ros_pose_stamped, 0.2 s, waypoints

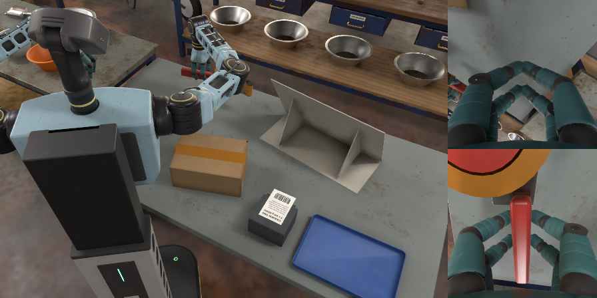R 581 -318 924, 0 0 -100, -92 39 0, 15, tips 18 -16 130, 19 15 130, -19 15 130, -19 -16 130. L 480 86 1052, -7 -34 -94, 20 92 -34, 0, tips 18 4 130, 19 -5 131, -19 -5 130, -19 4 131. Base. Camera -689 -254 1839, 68 -8 -73, -13 -99 -1
right_pose: {position: {x: 0.5815, y: -0.3178, z: 0.9239}, orientation: {x: -0.552, y: 0.834, z: 0.002, w: 0.000}}
right_gripper: {position: 0.0155}
right_thumb: {thumb_x: 0.0182, thumb_y: -0.0164, thumb_z: 0.1305}
right_index: {index_x: 0.0186, index_y: 0.0152, index_z: 0.1301}
right_middle: {middle_x: -0.0186, middle_y: 0.0152, middle_z: 0.1301}
right_ring: {ring_x: -0.0186, ring_y: -0.0162, ring_z: 0.1302}
left_pose: {position: {x: 0.4799, y: 0.0863, z: 1.0518}, orientation: {x: -0.105, y: -0.979, z: 0.173, w: 0.017}}
left_gripper: {position: 0.0000}
left_thumb: {thumb_x: 0.0184, thumb_y: 0.0043, thumb_z: 0.1302}
left_index: {index_x: 0.0186, index_y: -0.0052, index_z: 0.1306}
left_middle: {middle_x: -0.0186, middle_y: -0.0051, middle_z: 0.1304}
left_ring: {ring_x: -0.0186, ring_y: 0.0044, ring_z: 0.1308}
base: {forward: 0.0000, left: 0.0000, turn_left: 0.000}

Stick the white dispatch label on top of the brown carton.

right_pose: {position: {x: 0.5839, y: -0.3188, z: 0.8674}, orientation: {x: -0.549, y: 0.836, z: -0.005, w: -0.001}}
right_gripper: {position: 0.0004}
right_thumb: {thumb_x: 0.0188, thumb_y: 0.0046, thumb_z: 0.1204}
right_index: {index_x: 0.0181, index_y: -0.0174, index_z: 0.1105}
right_middle: {middle_x: -0.0186, middle_y: -0.0160, middle_z: 0.1120}
right_ring: {ring_x: -0.0191, ring_y: 0.0161, ring_z: 0.1115}
left_pose: {position: {x: 0.4799, y: 0.0864, z: 1.0518}, orientation: {x: -0.105, y: -0.979, z: 0.174, w: 0.018}}
left_thumb: {thumb_x: 0.0184, thumb_y: -0.0177, thumb_z: 0.1161}
left_index: {index_x: 0.0186, index_y: 0.0274, index_z: 0.1067}
left_middle: {middle_x: -0.0186, middle_y: 0.0274, middle_z: 0.1068}
left_ring: {ring_x: -0.0186, ring_y: -0.0285, ring_z: 0.1061}
